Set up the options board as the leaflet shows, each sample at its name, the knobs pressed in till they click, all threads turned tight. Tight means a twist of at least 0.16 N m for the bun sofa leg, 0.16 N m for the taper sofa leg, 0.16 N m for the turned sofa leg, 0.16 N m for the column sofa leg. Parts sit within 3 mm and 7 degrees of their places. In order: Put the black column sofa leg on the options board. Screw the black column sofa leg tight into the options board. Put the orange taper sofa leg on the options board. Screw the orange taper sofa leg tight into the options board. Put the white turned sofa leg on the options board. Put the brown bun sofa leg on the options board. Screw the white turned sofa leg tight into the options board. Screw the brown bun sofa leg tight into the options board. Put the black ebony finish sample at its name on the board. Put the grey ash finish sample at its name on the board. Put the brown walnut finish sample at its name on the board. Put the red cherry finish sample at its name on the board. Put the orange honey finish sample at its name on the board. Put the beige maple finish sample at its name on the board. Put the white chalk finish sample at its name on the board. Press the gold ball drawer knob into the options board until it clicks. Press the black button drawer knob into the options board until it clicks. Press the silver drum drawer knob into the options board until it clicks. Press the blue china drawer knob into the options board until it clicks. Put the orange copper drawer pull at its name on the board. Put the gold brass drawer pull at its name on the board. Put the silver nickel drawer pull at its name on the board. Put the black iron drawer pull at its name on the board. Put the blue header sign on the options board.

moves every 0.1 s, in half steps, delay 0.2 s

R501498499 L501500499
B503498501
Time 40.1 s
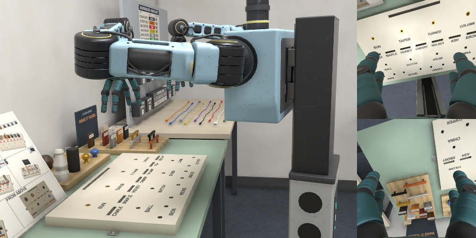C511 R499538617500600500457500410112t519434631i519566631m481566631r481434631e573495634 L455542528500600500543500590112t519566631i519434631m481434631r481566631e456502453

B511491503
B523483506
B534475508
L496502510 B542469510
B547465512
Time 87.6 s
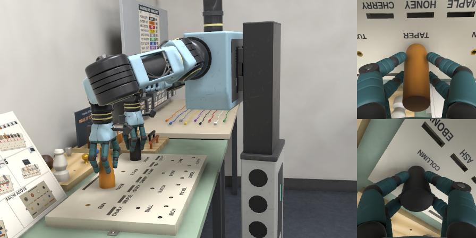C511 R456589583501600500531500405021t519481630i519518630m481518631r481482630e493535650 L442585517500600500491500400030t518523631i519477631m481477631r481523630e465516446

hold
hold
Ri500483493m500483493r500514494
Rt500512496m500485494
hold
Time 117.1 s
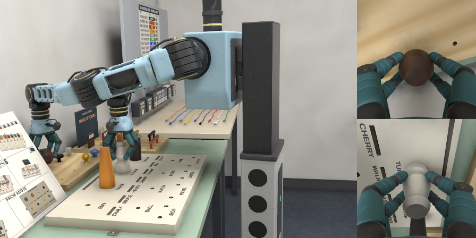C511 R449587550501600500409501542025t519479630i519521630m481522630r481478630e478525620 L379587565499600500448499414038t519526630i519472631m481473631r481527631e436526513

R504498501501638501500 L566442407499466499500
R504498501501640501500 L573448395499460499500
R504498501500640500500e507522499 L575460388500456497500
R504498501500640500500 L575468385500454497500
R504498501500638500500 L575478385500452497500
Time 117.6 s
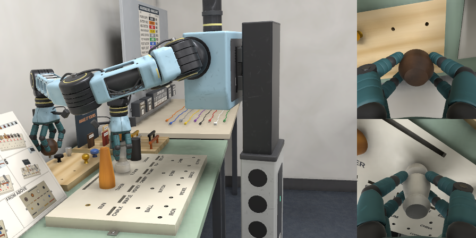C511 R449587550501600500500500600025t519480630i519521630m481522630r481478630e479529620 L393575544499600500474500403038t519526630i519472631m481473631r481527631e438527485

R504498501501638501500e510528493 L575484385500452497500
R504498501501638501500 L574492386500452497500
R504498501500640500500 L574498386500452497500
R503498500500640500500 L575508385499452496500
R503498500500640500500 L578514385500452497500
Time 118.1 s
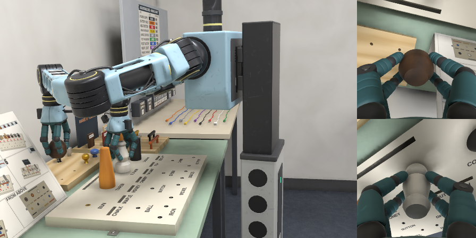C511 R449587550500600500586500550025t519480630i519521630m481522630r481478630e482535619 L408573519499600501510501400038t519526630i519472631m481473631r481527631e452522459

R503498500500640500500 L581522385500456497500
R503498500500638500500 L581528388499460499500
R503498500500638500500e507516490 L582538392499466499500
R503498500500638500500 L580546402499472499500e592426463
R503498500500640500500e499500496 L573548417500478497500
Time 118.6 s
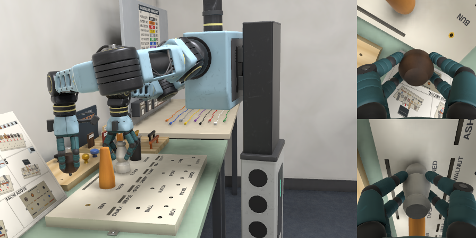C511 R449587550500600500587500451025t519480630i519521630m481522630r481478630e484540618 L425579495499600500539501408038t519526630i519472631m481473631r481527631e473507441

R503498500500640500500 L562546437500484497500
R503498500500640500500 L544538460499490499500
R503498500500632500500 L527528479
R503498500500592500500 L514516492500498500500
R503498500500548500500 L507508496
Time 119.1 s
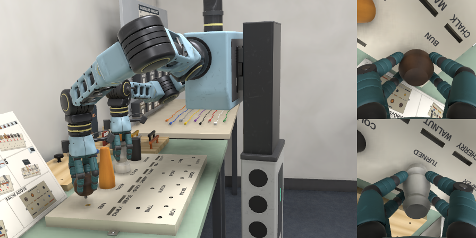C511 R449587550500600500504500400025t519480630i519521630m481522630r481478630e485543617 L435588484500600500547500412038t519526630i519472631m481473631r481527631e485498438

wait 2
Rt499507498i501488496m501487496r501512496
Rt499507499i501488496m501487496r501512497
Rt499508498i501486495m501485495r501514496
Rt499507498i501488496m501487496r501512496
Ri501489496m501488496r501512496
Ri501489496m501488496r501512496
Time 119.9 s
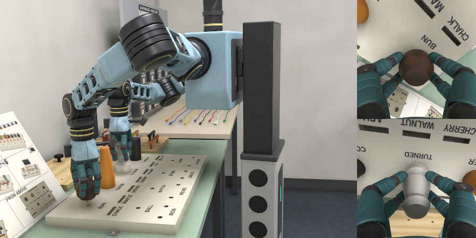C511 R449587550500600500492500400026t519479631i519521630m481522630r481478630e486544616 L436589483500600500547500412038t519526630i519472631m481473631r481527631e485498438

L500498503
hold
L501498501
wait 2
R501498501t500504499i500494498m500494498r500506498 L503500500
R501498501500492500500t500499500i500500501m500499500r500501500 L503502500
R501498501500454500500t500498500i500502500m500502500r500498500 L503506500
R501498501500410500500t500496500i500504500m500504500r500496500 L503508500
R501498501500378500500 L501508501t500489497
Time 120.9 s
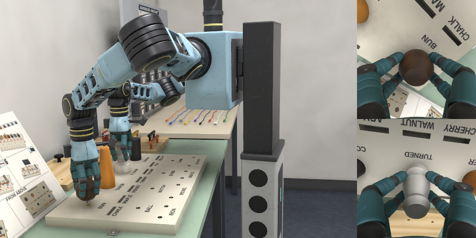C511 R449587550500600500495500400028t519478631i519522631m481523631r481477631e485543616 L435589483500600500547500412038t519526630i519472631m481473631r481527631e485498438

R501498501500366500500 L501510501
R503498503500364500500t500498500m500501500r500499500 L501510501
R503498503499364499500i500501500 L504510501
R503498500499364499500i500501500 L504508501
R503498500500370500500i500501500 L504506501
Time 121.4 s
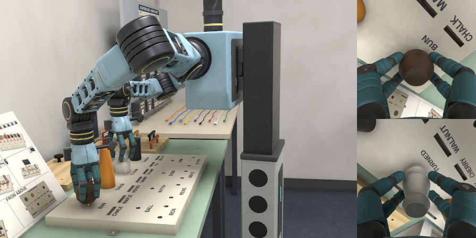C511 R449587550500600500582500442036t519473631i519526631m481527630r481473630e482537619 L435592483500600500547500412038t519526630i519472631m481473631r481527631e484499438

R503500500500408500500 L503504500
R504498501500452500500i500501500m500501500
Rm500501501r500499501
L503500500499500499500
hold
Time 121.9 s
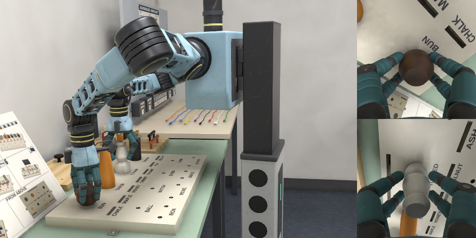C511 R449587550500600500600500499037t519473631i519527631m481527630r481473630e481533619 L435593483500600500547500412038t519526630i519472631m481473631r481527631e483499438

hold
hold
R503500500499454501500 L503500500500546500500
R501500501499408501500 L503500500500592500500
R501500501500376500500e494484500 L503500500500628500500
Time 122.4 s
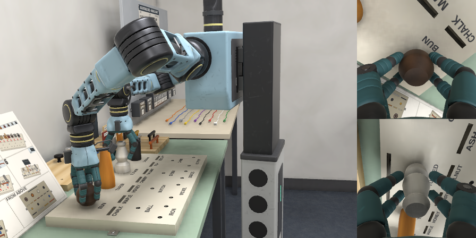C511 R449587550500600500600500505038t519473631i519527631m481528631r481472631e481533619 L435593484500600500542500409038t519526630i519472631m481473631r481527631e483499438

R501498501500366500500 L503500500500638500500
R503498500500364500500 L503500500500640500500
R503498500500362500500 L503500500500640500500
R503498500500364500500 L503500500500640500500
R503498500500364500500 L503500500499640501500
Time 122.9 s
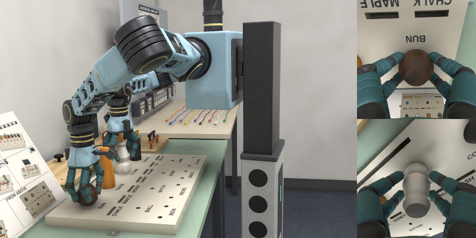C511 R449587550500600500560500580038t519473631i519527631m481528631r481472631e479529620 L435593484500600500456500410038t519526630i519472631m481473631r481527631e483498438

R501498501499364499500 L503500500499638501500
R501498501499362499500 L504500499499640501500
R503500503499362499500 L504500499499640499500e497504500
R503500500499364501500e499492501 L504500499499640499500
R503498500499364501500 L503500500500640500500
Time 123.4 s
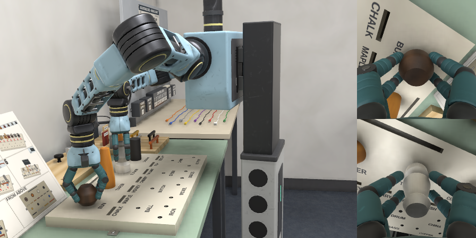C511 R449587550501600500454500589038t519473631i519527631m481528631r481472631e478524620 L435593484500600500400500503038t519526630i519473631m481473631r481527631e482498438

R503498500499364501500 L504500499500640500500
R503498500500362500500 L503500500500640500500
R501500501500362500500 L503500500500638500500
R501498501500364500500 L503500500500640500500
R501500501500364500500 L503500500500640500500
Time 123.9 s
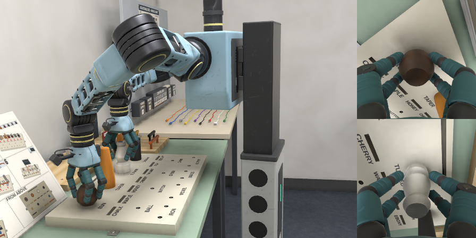C511 R449587550500600500401500517038t519473631i519527631m481528631r481472631e478522620 L435593484500600500444500583038t519527630i519473631m481473631r481527631e482498438

R504498501500364500500 L503500500500640500500
R504498501500370500500 L503500500500640500500e503504497
R503498500500408500500 L503498500500640500500
R501500501500452500500 L503498500500640500500
L503498500500640500500
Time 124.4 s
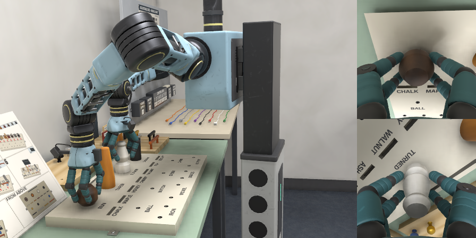C511 R449587550500600500437500423038t519473631i519527631m481528631r481472631e477519620 L435593484500600500552500585038t519527630i519473631m481473631r481527631e482498439

L503498500500640500500t499489498i501519494m501519494r501482495
L503498500500640500500
L503498500500640500500
L503498500500638500500
L503498500500632500500
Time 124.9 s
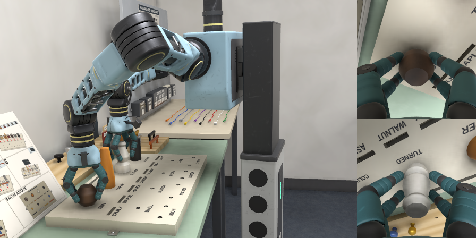C511 R449587550500600500442500418038t519473631i519527631m481528631r481472631e477519620 L435593484500600499600500497038t519527631i519473631m481473631r481527631e482497439

R503498500 L503498500500594500500
hold
hold
hold
Li501520494m501519494r501482495
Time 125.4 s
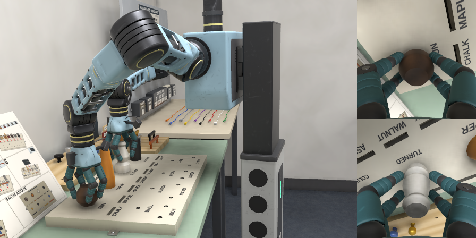C511 R449587550500600500442500419038t519473631i519527631m481528631r481472631e477519620 L435593484500600500580500440038t519527631i519473631m481473631r481527631e481496439

Rt500504501i500496501m500494500r500506500 Lt499492499i501515496m501515496r501486497
Lt500497500i500505499m500505499r500495499
Rt500505500i500496500m500494499r500506499 L504500501500490500500t500501500i500499500m500499500r500501500
Rt500506500i500495500m500494500r500506500 L504500501500452500500t500503500i500497500m500497500r500503500
Rt500501500i500494500m500499500r500501500 L504500501500408500500t500504500i500497500m500497500r500504500
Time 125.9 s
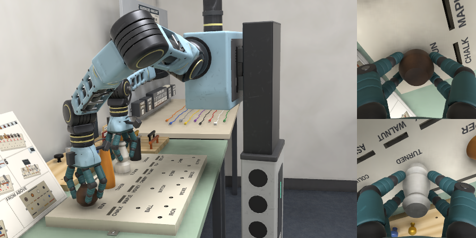C511 R449587550500600500442500419031t519476632i519524631m481523631r481476631e477519620 L435593483500600500580500440040t519527631i519471631m481472631r481528631e481496439

R503498500500502500500t500503499i500496499m500495499r500505499 L503500500500376500500e503510497
R503500500500512500500t500508497i500489496m500487496r500512496 L501498501500364500500
R504500501500550500500t500511496i500486495m500484494r500516494 L501498501499362501500
R504498501500592500500m500485495r500515495 L501498501499360501500
R503498500500622500500e504518501 L501498501499360501500m500499500
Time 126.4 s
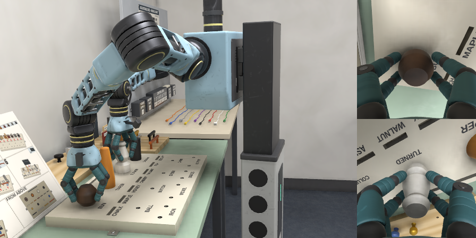C511 R449587550500600500435500424027t519478631i519521631m481522631r481478631e477519620 L436593483501600500598500520047t519531631i519468631m481469631r481531631e482497439

R503498500500632500500t499510497i500485495m500484494r500516495 L504498501501360501500
R503498500500636500500t499511496i500483494m500482493r500518493 L504498501501362501500t499501500
R503498500500636500500t499512496i500482493m500480492r500520493 L503498500500362500500
R503496500500638500500 L503498500500360500500r500501500
R503496500500638500500 L501498501499360501500
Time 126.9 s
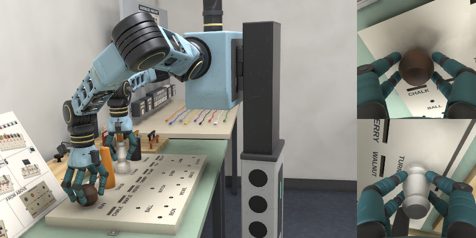C511 R449587550501600500400501510025t519479630i519521631m481521631r481479631e478522620 L436593484500600500533500595047t519532631i519468631m481468631r481531631e482497439

R504496501501638501500r500519493 L503498500499360501500
R504496501501636501500 L504498501499362501500e501510499
R503496500501636501500 L504498501500362500500
R503496500500636500500 L503498503500362500500
R503496500500636500500 L504498501500360500500
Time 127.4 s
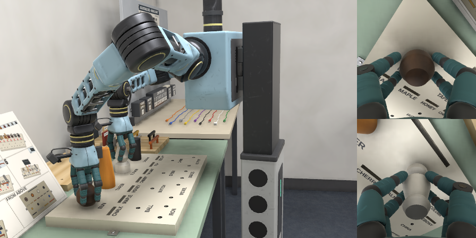C511 R449587550501600500457500590025t519479630i519521631m481521631r481479631e478525620 L435593484500600500435500576047t518532631i519468631m481468631r481532631e482498438

R503496500500636500500e506522497 L503500500500360500500
R503496500501636501500 L503500500500360500500
R503496500501638501500 L503498500500360500500
R503496500501638501500 L501498501500360500500
R503496500500638500500 L501498501499362501500
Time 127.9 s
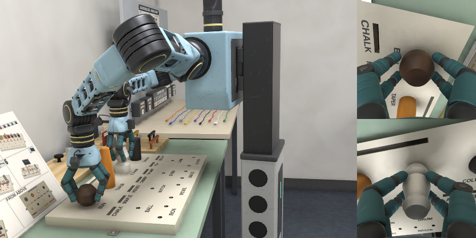C511 R449587550500600500554500584025t519479630i519521631m481521631r481479631e479529620 L436593484500600500402500482047t518532631i519468631m481468631r481532631e483498438

R503496500500636500500 L501498501499362501500
R503496500500636500500 L504498501500362500500
R503496500500636500500e509526492 L504498501500360500500e501510499
R503496500500636500500 L503500500500360500500
R503496500500636500500 L503500500500360500500
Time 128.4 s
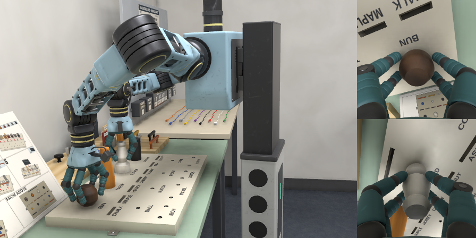C511 R449587550500600500600500498025t519479630i519521631m481521631r481479631e481533620 L436593484500600500466500406048t518532631i519468631m481468631r481532631e483498438

R503496500500638500500 L503498500500368500500
R503496500500638500500 L503498500500408500500
R503496500500636500500 L501498501500452500500
R503496500500636500500e514530483
R503496500500628500500
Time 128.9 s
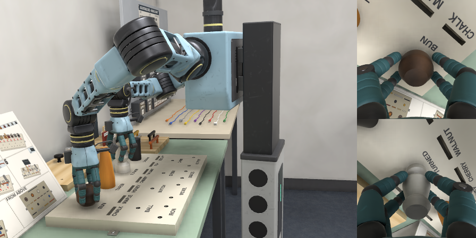C511 R449587550500600500550500413025t519479630i519521631m481521631r481479631e483539618 L436593484500600500545499411047t518532631i519468631m481468631r481532631e483499438

R503496500500592500500
R501496501500548500500
hold
Rt499507498i500488496m500486495r500513495
hold
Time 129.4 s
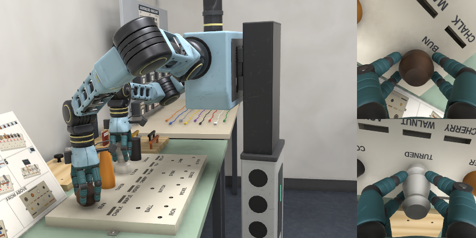C511 R449587550500600500491500400025t519479630i519521631m481521631r481479631e485543616 L435593484500600500547500412047t518532631i519468631m481468631r481532631e483499438

Rt500506499i500491498m500489497r500510497 Lt500495500i500505500m500505500r500495500
Rt500502499i500497499m500496499r500504499
R503496500500492500500t500499500i500501500m500501500r500499500 Lt500495500m500505500
R503496500500454500500t500497500i500503500m500503500r500497500 Lt501500500i500499500m500500499r500499500
R503498500500410500500t500496500i500504500m500504500r500496500 Lt500495499i500507499m500508499r500493499
R503498503500378500500 L503498500500502500500t500490497i500515496m500516496r500485496
R503498503500366500500 L503498500500512500500t500486496i500521494m500522494r500479494
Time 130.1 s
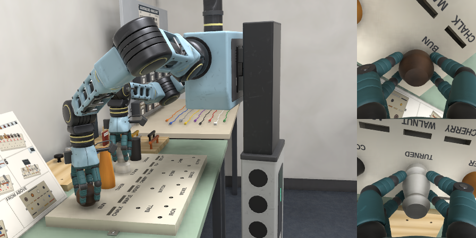C511 R449587550500600500514500401033t519475631i519524631m481524631r481475631e484541617 L435593484500600500546500411041t519528631i519471631m481470631r481529631e483499438

R503498503500364500500m500502500r500499500 L503498500500552500500
R503498500500362500500t499499500i500501500r500499500 L503498500500594500500r500481495
R503500500500362500500i500501500 L503498500500624500500
R503500500500362500500i500501500 L504498501500636500500
R503498503500364500500i500501500e491478503 L504498501500638500500
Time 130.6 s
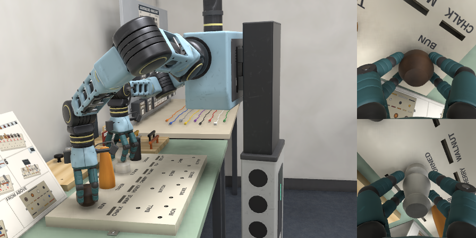C511 R449587550500600500592500460037t519473631i519526631m481527631r481473631e481535619 L435594483500600500503500400037t519526630i519473631m481472631r481527631e482499438

R503498503500364500500 L504498501500640500500e501504499
R504498501499364499500 L504498501500640500500
R503498500500362500500 L504498501500640500500
R503498500500362500500 L504498501500640500500
R501498501499362501500 L504498501500640500500
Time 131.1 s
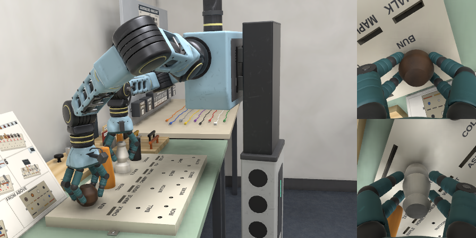C511 R449587550501600500582499558038t518473631i519527631m481527631r481473631e480530620 L435594484500600500415500447037t519526630i519473631m481473631r481527631e483499438

R503498503499364499500 L504498501500640500500
R503498503500364500500e497488500 L504498501500640500500
R504498501500364500500 L504498501500640500500
R504498501499362501500 L504498501500640500500
R503498500499362501500 L504498501500640500500
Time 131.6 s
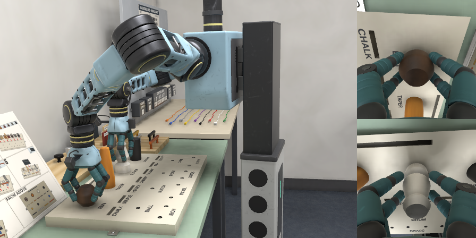C511 R449587550500600500503500600038t518473631i519527631m481527631r481473631e479526620 L435594484500600500407500537037t519526630i519473631m481473631r481527631e482498438

R503500500499362499500 L504498501500640500500e500504500
R503498500500364500500 L504498501500640500500
R504498501500364500500 L504498501500640500500
R503498503500364500500 L504498501500638500500
R503498503500362500500 L504498501500638500500
